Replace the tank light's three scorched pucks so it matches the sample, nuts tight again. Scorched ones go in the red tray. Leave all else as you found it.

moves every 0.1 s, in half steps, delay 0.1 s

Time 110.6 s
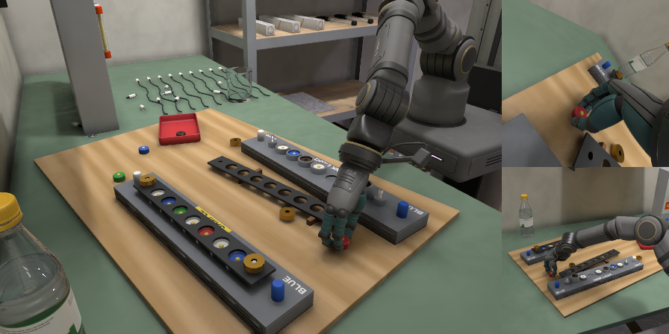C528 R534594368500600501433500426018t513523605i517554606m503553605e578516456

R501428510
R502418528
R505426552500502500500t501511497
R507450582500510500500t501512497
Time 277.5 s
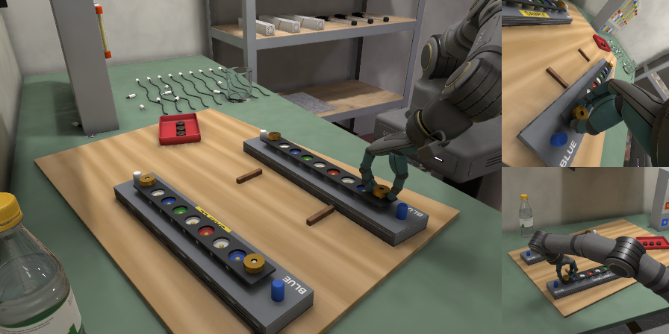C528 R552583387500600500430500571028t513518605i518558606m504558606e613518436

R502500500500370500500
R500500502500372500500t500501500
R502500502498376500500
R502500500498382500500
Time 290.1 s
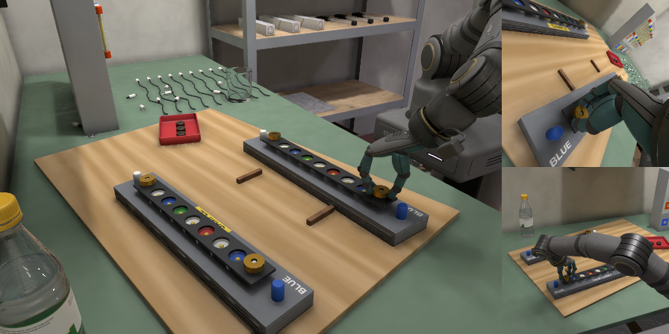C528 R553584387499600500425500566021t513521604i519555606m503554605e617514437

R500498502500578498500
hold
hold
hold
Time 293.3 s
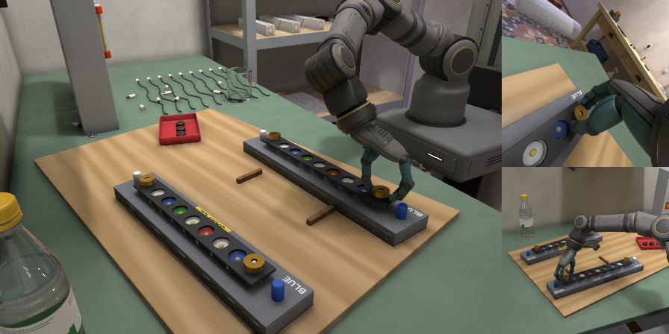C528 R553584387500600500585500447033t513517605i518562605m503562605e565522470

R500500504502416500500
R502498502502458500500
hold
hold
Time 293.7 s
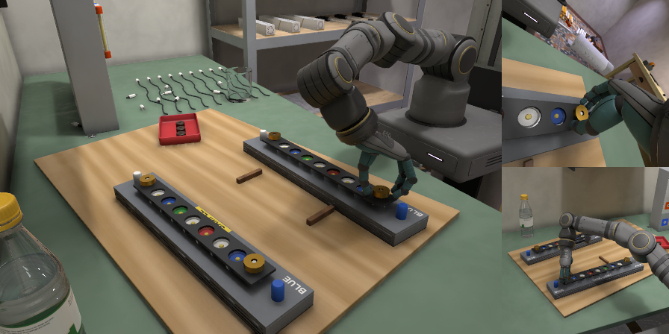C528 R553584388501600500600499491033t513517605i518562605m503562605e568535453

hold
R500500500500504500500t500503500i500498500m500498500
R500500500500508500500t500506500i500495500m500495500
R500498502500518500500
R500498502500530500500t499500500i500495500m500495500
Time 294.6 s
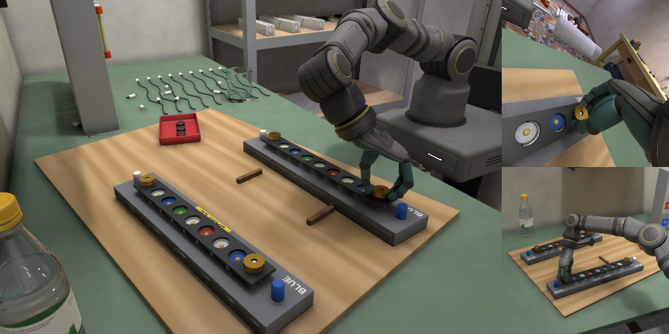C528 R553584387500600500592500461025t512518605i518555606m503555605e565528462

R500500502498620500500t501511498i500495499m500499499
R498500500500622500500t501515497i500493498m501497498
R498500500500618500500
R498500500500610500500i499492498m500494498
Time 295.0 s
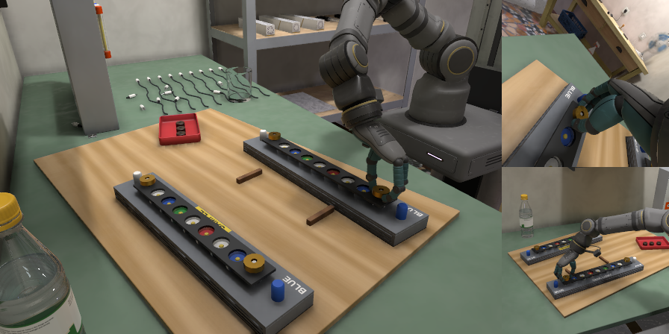C528 R554584387500600500542500409022t512520605i518554605m503555605e570512477

R500500500498596500500t502513497m500494498
R498500500500586500500
R498500502500576502500
R498498502500572502500
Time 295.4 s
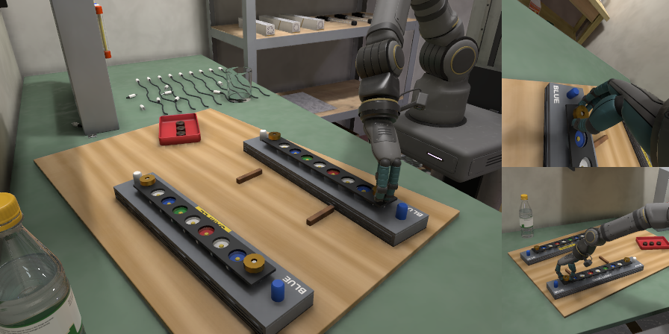C528 R553584387501600500480500402021t511521604i518554606m503555605e585499474

R498498502500570500500
R498498500500570500500
R498498500500570500500
R500498500502572502500
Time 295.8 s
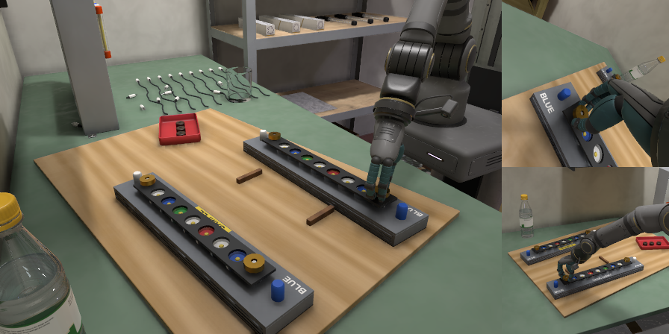C528 R553584387501600500439500420021t512521604i518555606m503555605e601495465

R498498500502580502500
R498498500502588502500
R496498500502602502500
R496498502502612502500
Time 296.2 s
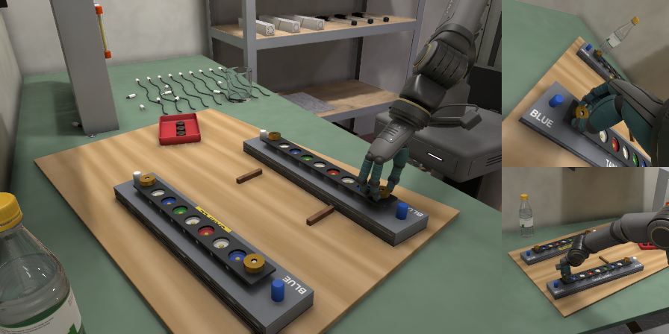C528 R553584387501600499409501458021t512521605i518555606m503555605e614497456

R498498502502620502500
R498498502502622502500
R498498502502622502500
R500498502500614500500
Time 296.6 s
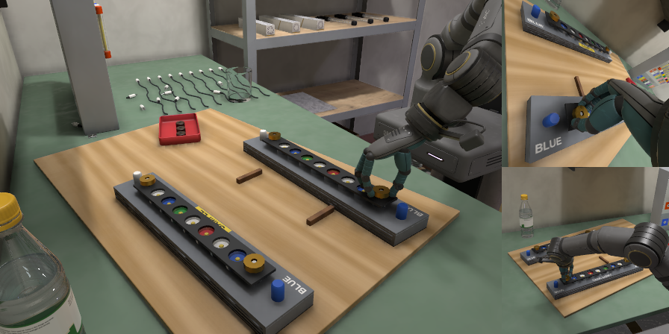C528 R553584387500600500404500529021t512521605i518554606m503554605e619508443

R500500502500578500500
hold
R500498502500510500500
hold
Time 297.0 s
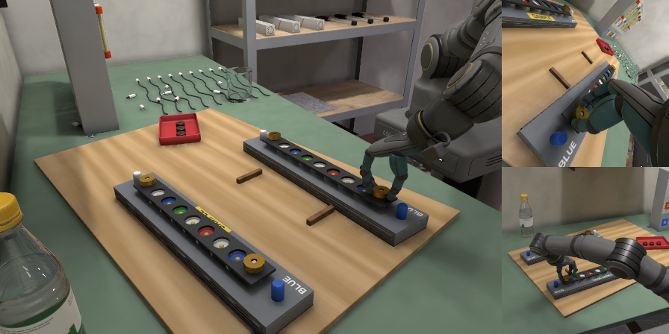C528 R552584387499600500433499574021t512521605i518554606m503555605e614519434

hold
R500498502500496498500t501510498i500493498m500496499
R500498502500492498500t500503499i500498499m500499499
R500498502500482500500t500499500i500501500m500501500
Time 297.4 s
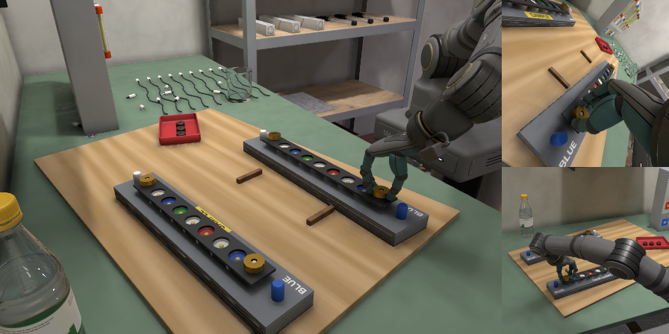C528 R552584387500600500433500574021t512521605i518554606m503555605e614520434

R500498502500468500500t500499500i500501500m500501500
R500498500500434500500t500498500i500502500m500502500
R500498500500402500500t500498500i500502500m500503500
R500498500500380500500t500495500i500506500m500506500
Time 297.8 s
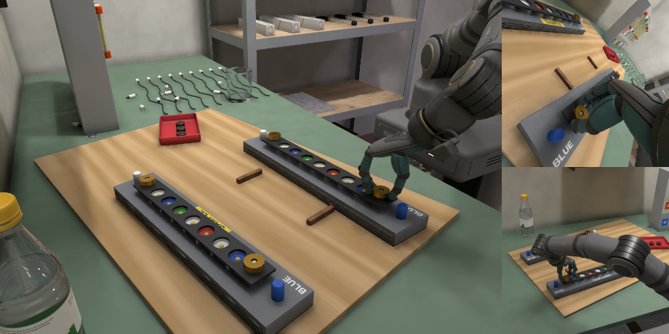C528 R553584387500600500420500559025t513519605i518557606m503556605e616515437

R502500502500374500500t500497500
R502500500498376500500t500499500
R502500500498380500500
R500500500498392500500t500501500
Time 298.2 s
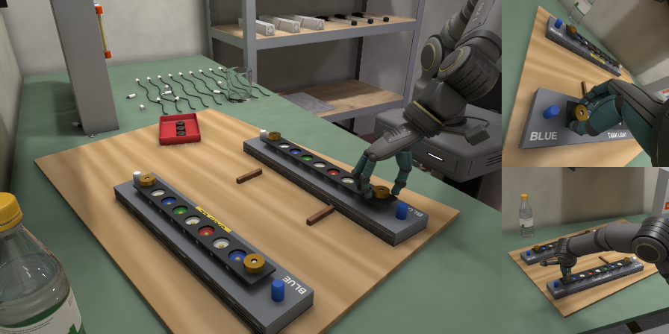C528 R553584387500600501401500487034t512515605i518562606m503562606e618501450

R498498502500404500500i499500500
R498498502500416500500
R498498500500424500500
R498500500498428498500
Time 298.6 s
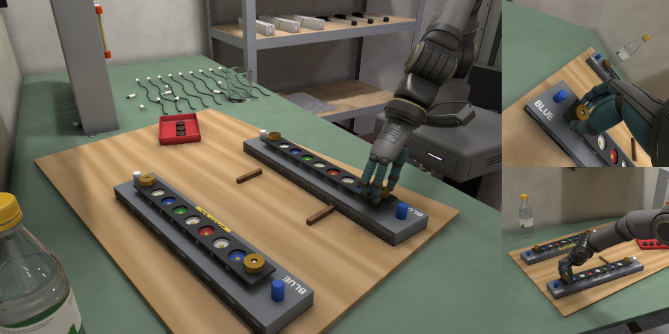C528 R553584387500600501428500431034t513516605i518563606m503562605e608495462

R498500500500428498500
R498500502500428498500
R500498500500426498500i501499499
R498498500498422496500
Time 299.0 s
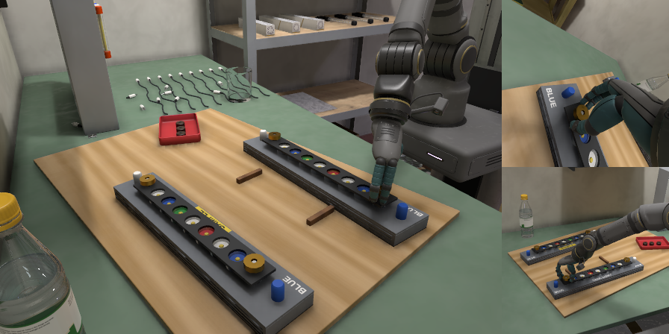C528 R554584387499600501465500406034t513516605i517562606m503562605e592496471

R498498500498422496500
R496498502498444498500
hold
hold
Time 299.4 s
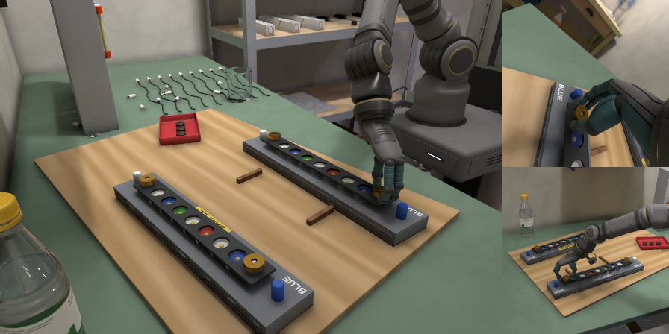C528 R553584387500600500510500400033t513516605i518561605m503562605e577504478

hold
hold
R500498500500504500500t500506500i500497501m501495500
R500498498500508500500
R500498498500518500500i500496500m500494500
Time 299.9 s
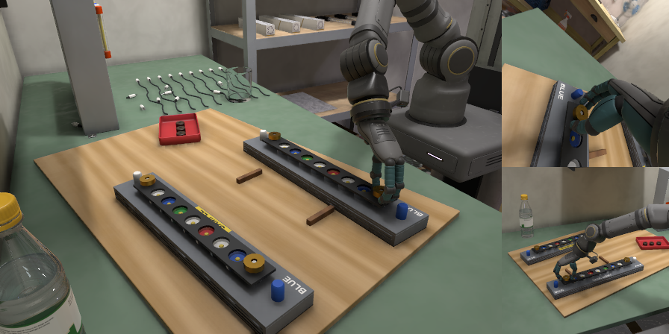C528 R553584387500600500512500401031t513517605i518561605m503561605e577504478

R500500498500528500500t500501500i500494500m500494500
R500500500500546500500i500494500m500495500
R500500500500562500500i500495500m500494500
R500500500500568500500t501505499i499498499m500499499
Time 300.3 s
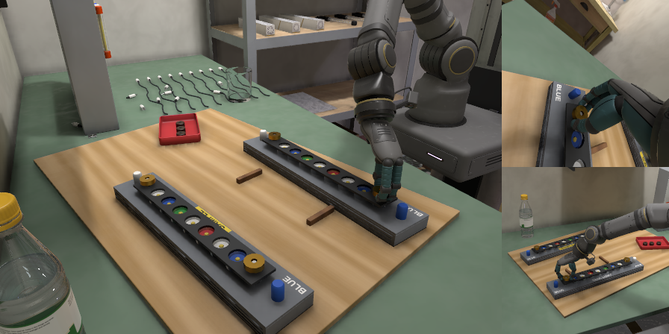C528 R553584387500600500496500400024t512519605i518556606m504555606e581501476

R500500502500568500500t502510498i499496498m500498498
R500500502500566500500t502515497i499493498m500497498
R500500502500566500500t502515496m500495498
R500498500500566500500i500491498
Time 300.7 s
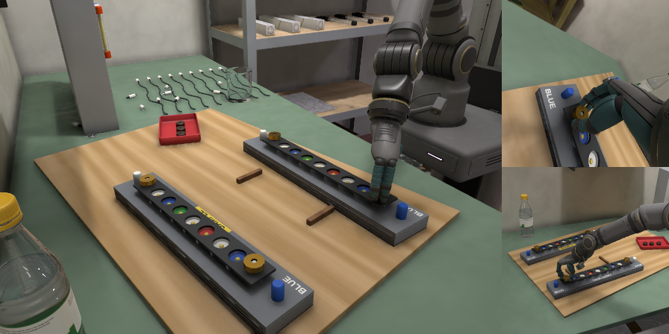C528 R553584387500600500455500411022t512521605i518555605m503555605e596495469

R498498500500566500500
R498498500500570500500t503512497
R498498500500574502500
R498498500500584502500
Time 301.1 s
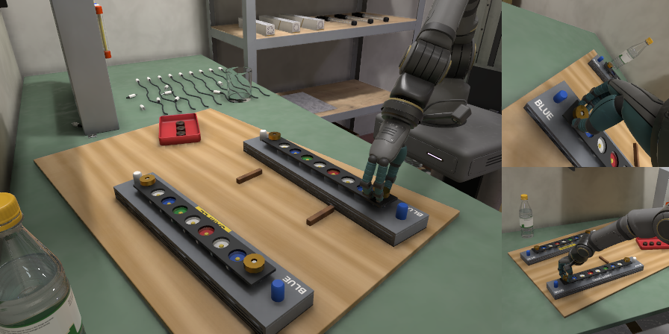C528 R553584387501600500423501436021t511521604i518555606m503555605e609495460

R498498500502586502500
R498498500502562502500
R500498500500532502500
hold
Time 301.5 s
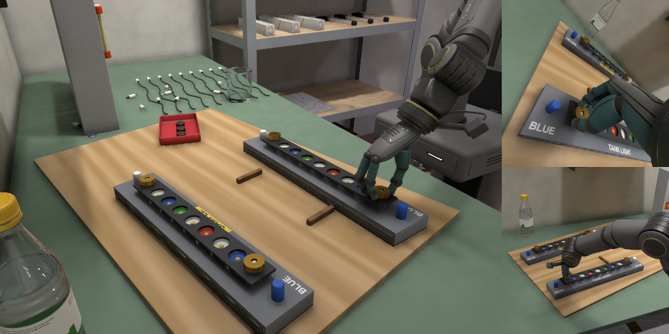C528 R553584387500600500402500479021t512521604i518555606m503555605e618500451

hold
hold
R498498500502524500500t502515496i499490497m501494498
R498498502502548500500t502521494i499486495m501492497
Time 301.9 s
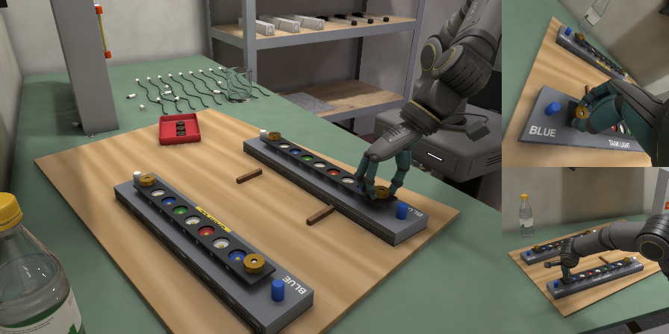C528 R553584387500600499401500484021t512521604i518555606m503555605e619500451

R498498502502566500500t502522493
R498498502500570500500t503522493i499485495m500491497
R498498502500570500500t503519494i499487495m500492497
R498498502500570500500t503516496i498490497m500493498
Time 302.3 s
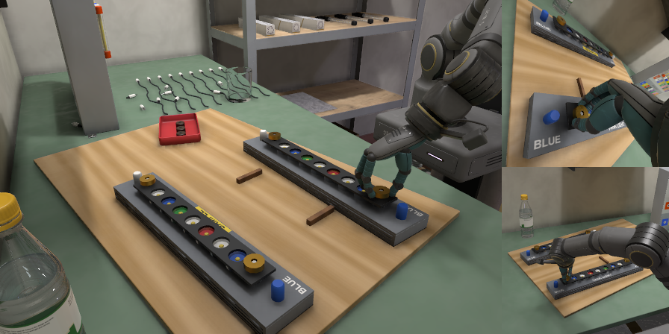C528 R553584387500600500402500518020t511522604i519554605m503555605e620506444

R498498502500570500500
R500498502500570500500
R500498504500570500500
R500498502500570500500
